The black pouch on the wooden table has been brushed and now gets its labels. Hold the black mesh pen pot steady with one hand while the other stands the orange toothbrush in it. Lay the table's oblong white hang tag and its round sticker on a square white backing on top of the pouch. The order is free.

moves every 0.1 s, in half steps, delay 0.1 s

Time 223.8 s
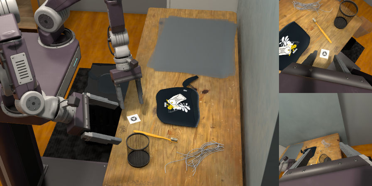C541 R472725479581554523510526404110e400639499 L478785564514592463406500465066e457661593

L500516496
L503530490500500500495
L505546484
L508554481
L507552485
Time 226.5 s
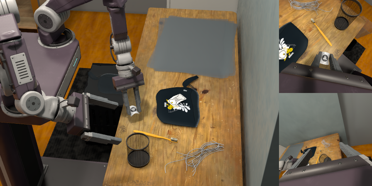C541 R472725479581554523510526404110e400639499 L480789559514592463406500465031e459666589

hold
hold
L520502502
L542502502498500500500
L570504504496500500500
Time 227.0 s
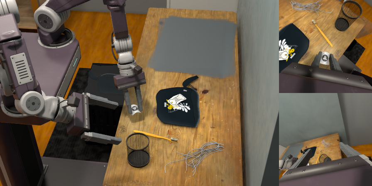C541 R472725479581554523510526404110e400639499 L483789559514592463406500465031e459665590

L590504506496500498500
L600502507496500498500
L600500505496500498500
L600502507496498498500
L598502507
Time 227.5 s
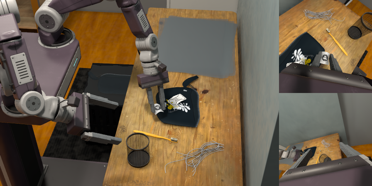C541 R472725479581554523510526404110e400639499 L506789560514590460406499465031e465672595

L588508506498500498500
L574514507496500498500
L548526502
L524534500
L508532499
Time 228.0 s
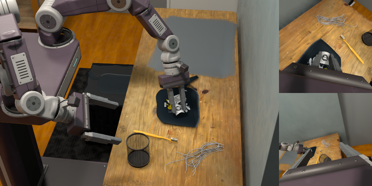C541 R472725479581554523510526404110e400639500 L525793562515589458406499465031e472685598

L502526498500500498528
hold
L498506500
hold
hold
